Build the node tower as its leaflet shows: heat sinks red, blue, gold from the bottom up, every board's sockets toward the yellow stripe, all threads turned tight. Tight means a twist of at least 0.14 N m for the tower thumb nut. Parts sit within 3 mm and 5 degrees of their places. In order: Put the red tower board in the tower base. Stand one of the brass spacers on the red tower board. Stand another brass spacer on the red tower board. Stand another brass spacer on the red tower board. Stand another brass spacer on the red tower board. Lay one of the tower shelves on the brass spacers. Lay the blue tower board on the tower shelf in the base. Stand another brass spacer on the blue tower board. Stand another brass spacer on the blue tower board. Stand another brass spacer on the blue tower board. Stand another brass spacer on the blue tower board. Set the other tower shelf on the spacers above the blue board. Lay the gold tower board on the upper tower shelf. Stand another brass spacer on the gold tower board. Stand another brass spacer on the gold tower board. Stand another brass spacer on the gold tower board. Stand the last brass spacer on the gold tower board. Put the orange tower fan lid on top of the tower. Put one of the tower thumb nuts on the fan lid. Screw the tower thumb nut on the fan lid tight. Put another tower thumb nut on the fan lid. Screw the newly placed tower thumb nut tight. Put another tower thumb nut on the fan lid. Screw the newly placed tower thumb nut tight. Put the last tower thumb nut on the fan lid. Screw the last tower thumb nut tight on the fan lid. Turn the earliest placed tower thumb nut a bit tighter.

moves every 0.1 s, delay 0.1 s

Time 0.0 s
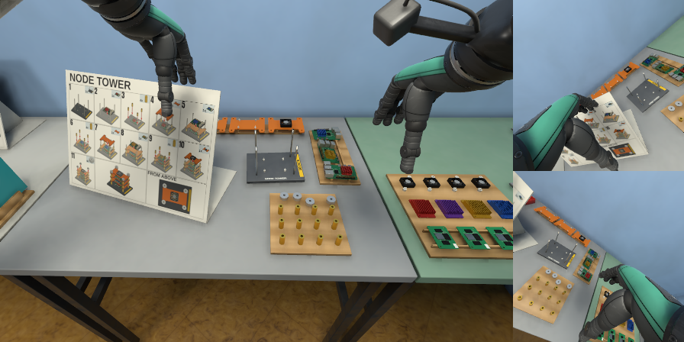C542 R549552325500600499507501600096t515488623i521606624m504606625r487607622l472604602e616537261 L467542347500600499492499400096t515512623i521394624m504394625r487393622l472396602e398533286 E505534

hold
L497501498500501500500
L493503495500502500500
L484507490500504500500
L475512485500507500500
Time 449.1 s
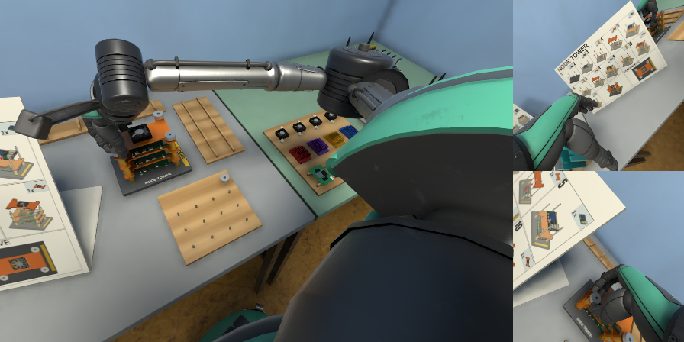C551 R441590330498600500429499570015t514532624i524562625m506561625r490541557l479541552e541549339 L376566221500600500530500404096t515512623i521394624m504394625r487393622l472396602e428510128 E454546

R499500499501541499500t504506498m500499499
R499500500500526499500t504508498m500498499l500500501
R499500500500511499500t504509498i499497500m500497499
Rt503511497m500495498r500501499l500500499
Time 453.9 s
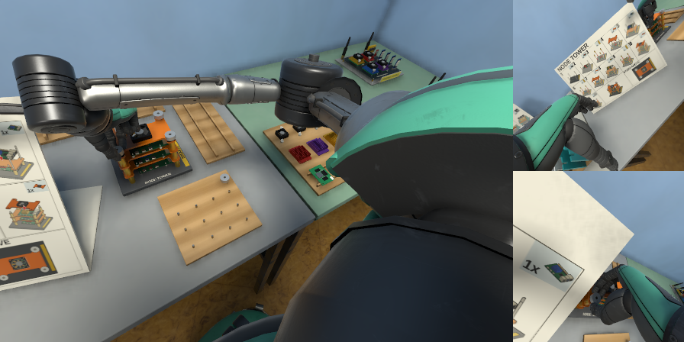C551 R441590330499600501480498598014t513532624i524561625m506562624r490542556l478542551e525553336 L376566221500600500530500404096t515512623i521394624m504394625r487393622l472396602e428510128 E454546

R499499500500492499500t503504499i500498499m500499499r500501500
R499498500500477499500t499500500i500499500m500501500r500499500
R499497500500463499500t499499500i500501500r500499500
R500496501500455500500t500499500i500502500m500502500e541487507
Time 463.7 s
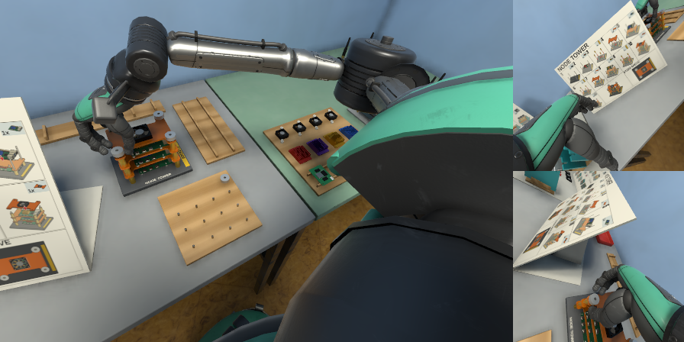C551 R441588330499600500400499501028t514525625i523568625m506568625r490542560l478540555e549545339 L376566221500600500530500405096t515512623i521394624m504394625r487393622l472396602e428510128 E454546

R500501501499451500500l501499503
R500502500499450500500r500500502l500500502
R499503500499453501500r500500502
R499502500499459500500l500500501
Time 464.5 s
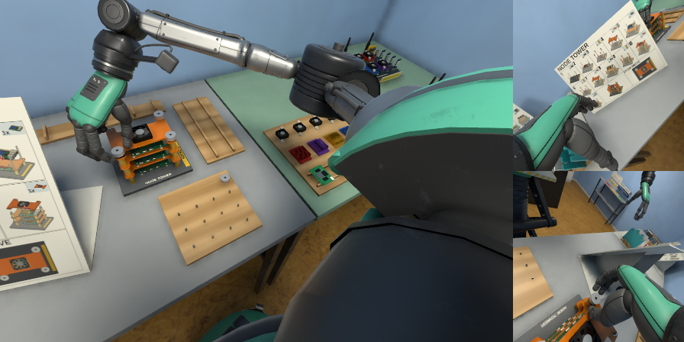C551 R441589330499600498449497414028t515525625i523568625m506568625r491540566l479539559e532549339 L376566221500600500530500405096t515512623i521394624m504394625r487393622l472396602e428510128 E454546

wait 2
Rt500505500i500496500m500496500
R500500501t500507500i500495500m500495500
R501500501500501500500i500495500m500495500
R501500500500503500500t500503499i500499500m500499500
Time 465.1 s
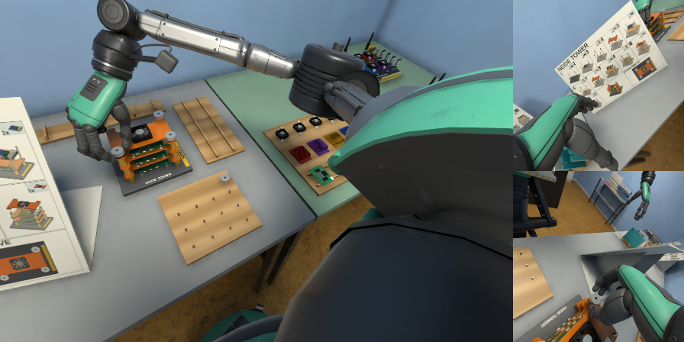C551 R441589330499600498449498414021t515529625i523565625m506565625r491540566l479539559e532549339 L376566221500600500530500405096t515512623i521394624m504394625r487393622l472396602e428510128 E454546

R500500499500515500500t501507498i500497499m500497499r500500499l500500499e516497502
R500500500500530500500t502510497i499495499m500495498r500500497l501500497
R501500500501541500500t502511497
R501500499501547500500t501509498m500497499r499500497l501501497
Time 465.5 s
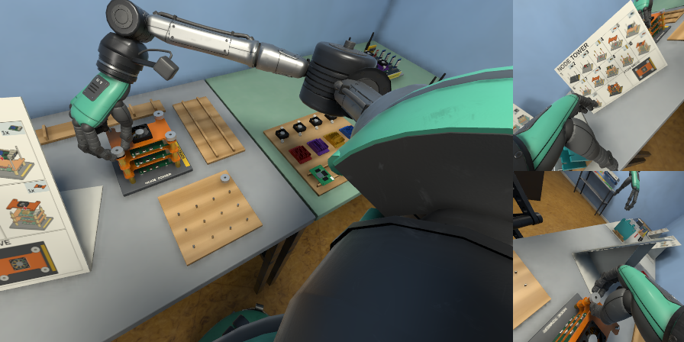C551 R441590330499600498431498428016t514532624i524563625m507562625r491540565l479539558e538548339 L376566221501600500530500404096t515512623i521394624m504394625r487393622l472396602e428510128 E454546

R500500499500548501500r499500497l501500497
R500500499500548501500l500500498
R500500499500549500500t502507498i500497499r500500497l500500498e508504498
R499500499500550500500t502506498i500498499m499498499l500501498
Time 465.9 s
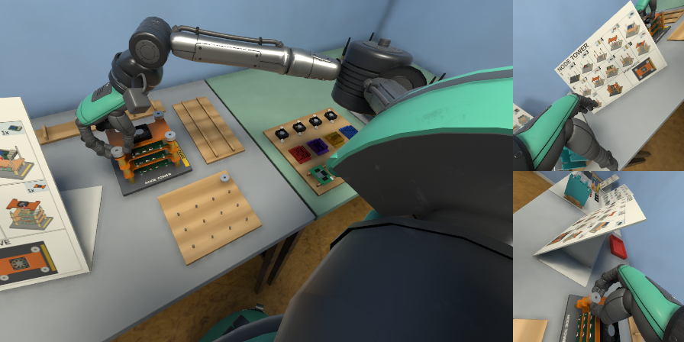C551 R441590330499600499402499480015t514532624i523562625m507562625r490540561l479539555e549546339 L376566221500600500530500404096t515512623i521394624m504394625r487393622l472396602e428510128 E454546

R498500499500551500500t502504499m499499499r500501498
R498500500500551500500l500501499
R498500500500551500500t503508498m500498499r500501499
R498500500501550500500t503510497i499497499m500497499r500501499l500501499e456506498
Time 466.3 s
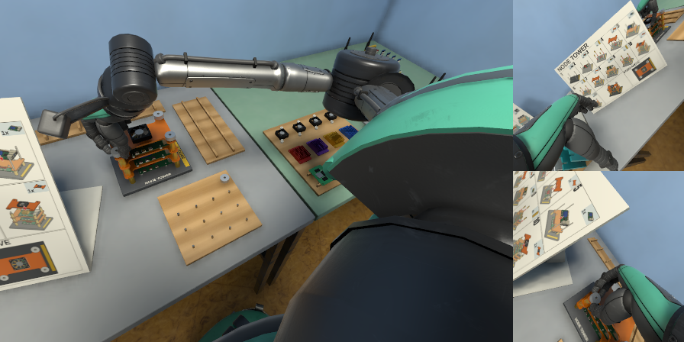C551 R441590330499600500418499558016t513531624i524562625m506562624r490541559l479540553e544550339 L376566221500600500530500404096t515512623i521394624m504394625r487393622l472396602e427510128 E454546

R498500500501546499500t504511497r500501498
R499499500501540499500t503511497m500496499l500501499
R499499500500525499500t503512497r500501498
R500500500500510499500i500497499
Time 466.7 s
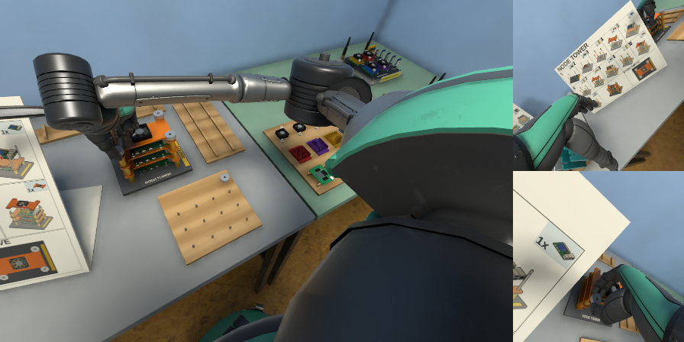C551 R440590330499600501471498596015t514532624i523561625m506562625r490542557l478541552e527553337 L376566221500600500530500404096t515512623i521394624m504394625r487393622l472396602e428510128 E454546

Rt503511497
Rt503510497
R499499501500498499500t502508498i500498500m500496499
R499498501500486499500t501503500i500499500m500499500e512493505
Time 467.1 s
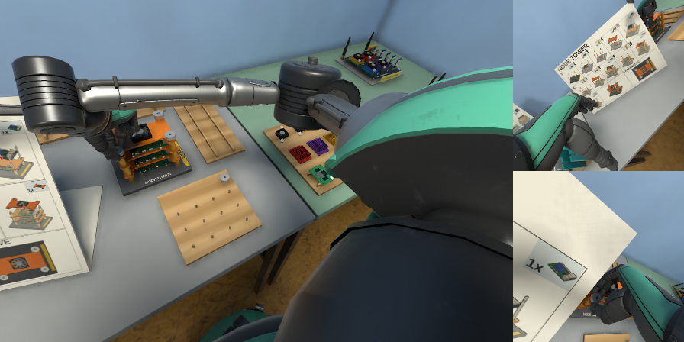C551 R440590330499600502480498598014t514533624i524561625m506562625r490542556l478542551e525554336 L376566221500600500530500404096t515512623i521394624m504394625r487393622l472396602e428510128 E454546

R500498501500472500500t500499500i500501500m500501500
R501497501500460500500i500502500
R502496501499453499500t500500499i500503500m500502500
R502496501500450500500t499499499i500503500m500503500e542487503
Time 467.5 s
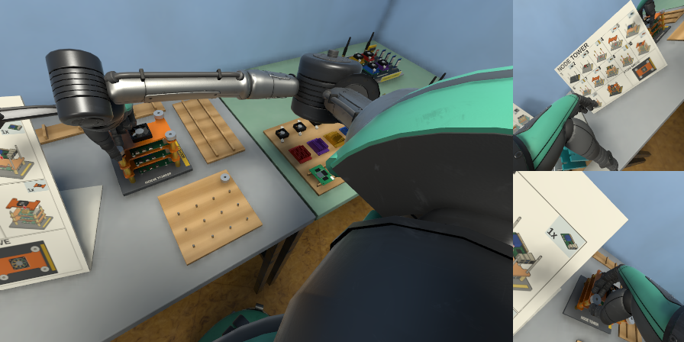C551 R440589330499600501446498584018t515530625i524562625m506563625r490542556l478542551e534551338 L376566221501600500530500404096t515512623i521394624m504394625r487393622l472396602e428510128 E454546

R501497501500449500500t499498500i500503500m500504500e536486502
R501499501499449500500
R501500501499449500500t500497500i500502500r500498503l500500502
R500499502499450501500t501498500i500502500r500498506l500499503
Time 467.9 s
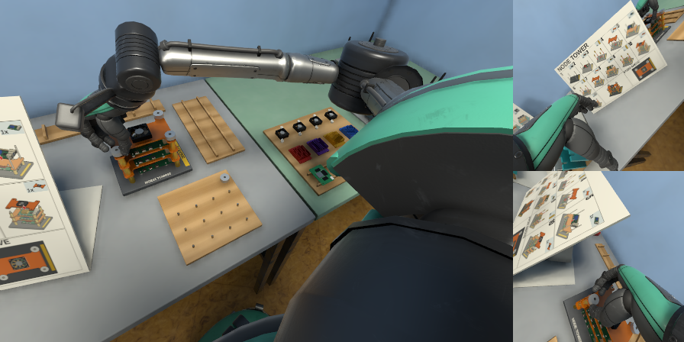C551 R441588330500600500404500527023t514528624i524565625m506567625r490542556l478542551e548546339 L376566221501600500530500404096t515512623i521394624m504394625r487393622l472396602e428510128 E454546

R500500502499451501500m500501500r500498506
R500501501499451501500r500500503l501498505
R500502500499451500500r500500502l500499503
R499502500499454500500i500501500r500500502l500500503
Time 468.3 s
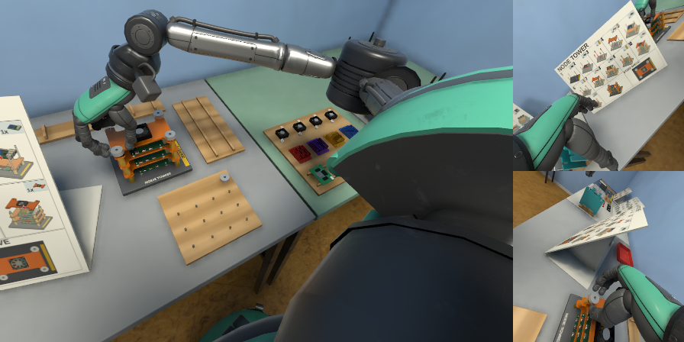C551 R441588330499600499410499456026t514526624i524567625m506568625r490540562l478540555e545547339 L376566221500600500530500404096t515512623i521394624m504394625r487393622l472396602e428510128 E454546

R499502500499459500500l500500502
R500501499500474501500r500500502
R500500499500490501500r500500502
R501500500500498500500l501500501
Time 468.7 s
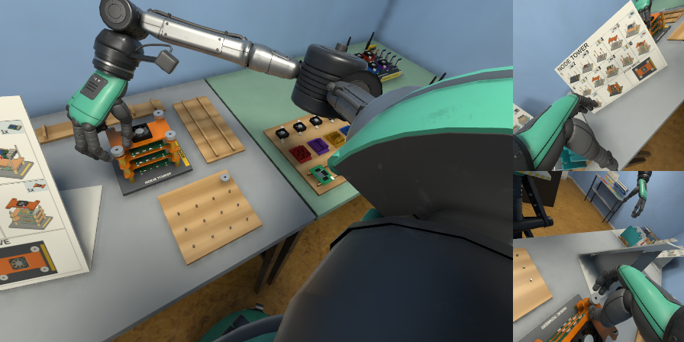C551 R441589330499600497447497415027t515526624i524568625m506568625r490540564l478540558e533549339 L376566221500600500530500404096t515512623i521394624m504394625r487393622l472396602e428510128 E454546

hold
Rt500501500m500499500
Rt500504500i500497500m500496500l500499500
hold
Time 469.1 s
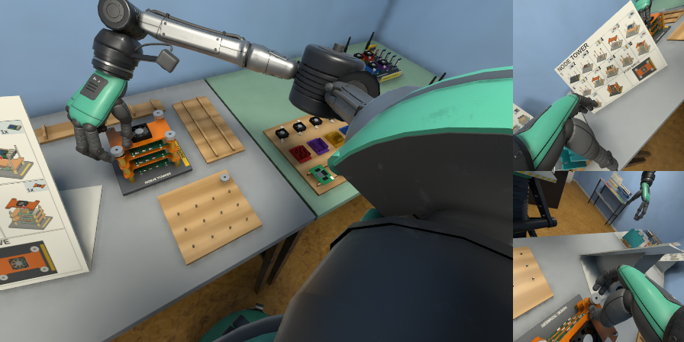C551 R441589330499600497449497414026t515527624i524568625m506568625r490540566l479540559e532549339 L376566221500600500530500404096t515512623i521394624m504394625r487393622l472396602e428510128 E454546

R500500500501501500500t500504500m500496500e501496501
R500500500501502500500t500503500i500497500m500496500
R500499500500513500500
R501500500500527500500t500499500i500497501
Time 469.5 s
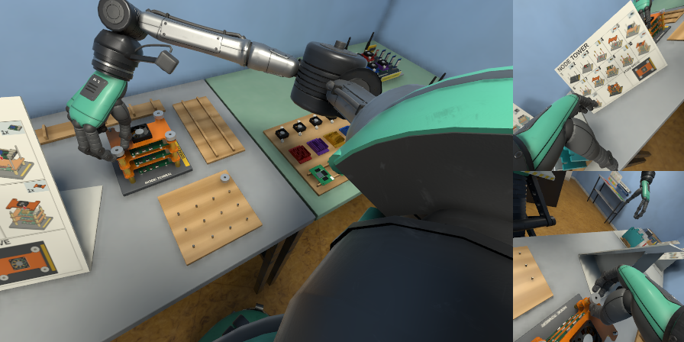C551 R441589330499600498446498416018t515531624i524564625m506563625r490540566l479539559e532548339 L376566221500600500530500404096t515512623i521394624m504394625r487393622l472396602e428510128 E454546

R501500500500539500500t501503499i500501500
R501500500500546500500t501507498i499499499m500498499r500500498l500501498
R501500500500548500500t501511497i499497498m500496498r500500497l501500497
R500500499500548501500l501501497e521490500
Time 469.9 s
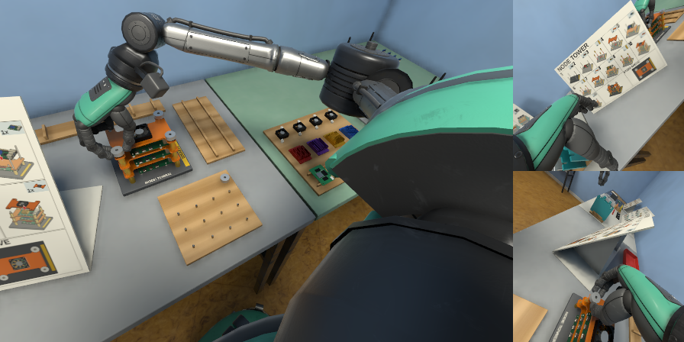C551 R441590330499600499408499460015t514532624i523564625m506562625r490540565l479539558e544548339 L376566221501600500530500404096t515512623i521394624m504394625r487393622l472396602e428510128 E454546

R499499498501548501500i500496499m500495498r500500497l501501497
R499499498500548500500r500500497
R499499499500549500500t502509498r500500497l500500498
R498500499501550500500r500500497l500500498
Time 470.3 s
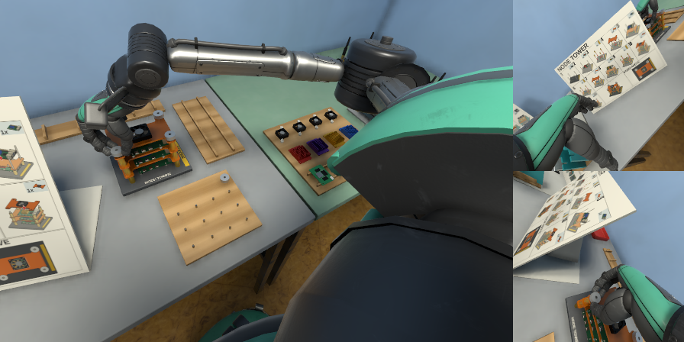C551 R441590330499600499404499529014t514533624i524563624m506561625r490540561l479540555e550545339 L376566221500600500530500404096t515512623i521394624m504394625r487393622l472396602e428510128 E454546

R498500499501550500500
R498499499501550500500t503510497r500501498l500501498
R498499499501548500500e455509495
R498500499500543500500
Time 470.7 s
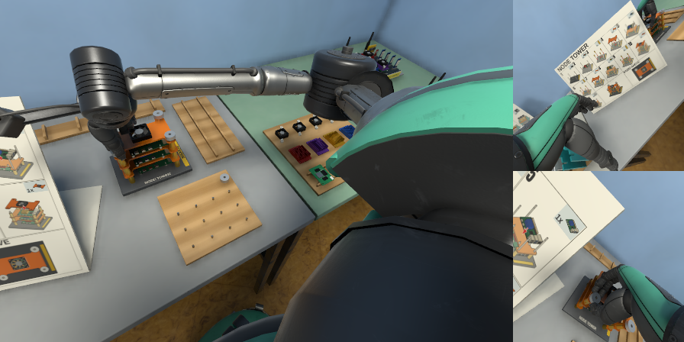C551 R441590330499600501447499585014t513532624i524562624m506561625r491540558l479541552e537550339 L376566221500600500530500404096t515512623i521394624m504394625r487393622l472396602e428510128 E454546

R498499500500530499500i499498500r499501498l500501499
hold
R499499500501503499500
Rt505510497r500502499
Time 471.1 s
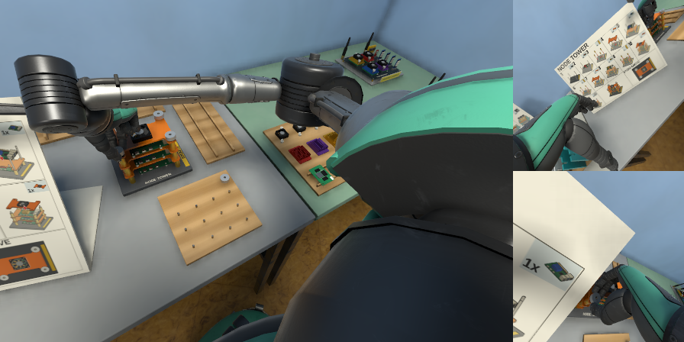C551 R441590330499600501479499598014t513532624i523562625m506561625r490541556l478542551e525553337 L376566221500600500530500405096t515512623i521394624m504394625r487393622l472396602e428510128 E454546

Rt504509498m500496499r500501500
R498499501500491499500t502504499i500499499m500498499
R498498501500476499500t499500500i500500499m500501500r500499500
R499497501500462499500t499499500i500501500e535489508
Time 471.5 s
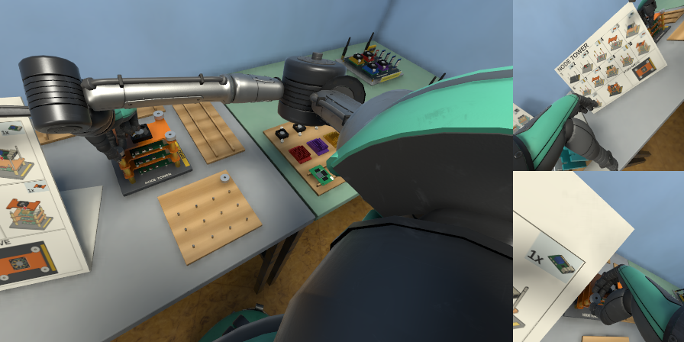C551 R440590330499600502471498596015t514531624i523562625m506561625r490542556l478542551e526552337 L376566221500600500530500404096t515512623i521394624m504394625r487393622l472396602e428510128 E454546

R501496501500454500500t500499500i500502501m500502500
R501496501500450500500t500499500i500503501m500502500
R502497501499449500500t500498499i500504500m500503500
R501498501499450500500t499498499i500502500m500503500
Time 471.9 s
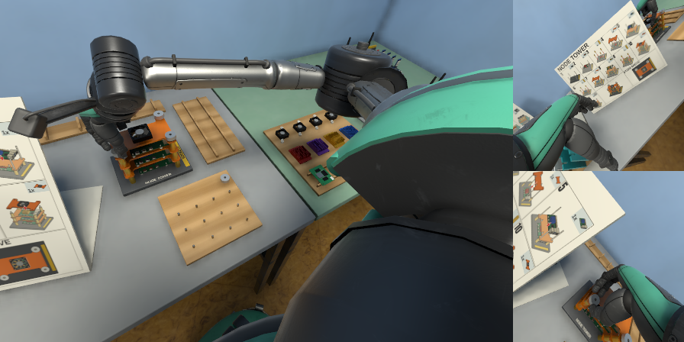C551 R440589330499600501417499556021t514529624i523565625m506564625r490542556l478542551e542548339 L376566221500600500530500404096t515512623i521394624m504394625r487393622l472396602e428510128 E454546

R501499501500451500500t500497500m500503500r500499502l500499501
R500500501500452500500i500501500r500499504l501498503
R500500502499452500500t501499500m500502500r500499503l500498505
R500501501499451500500t501500500r500500506l500500504
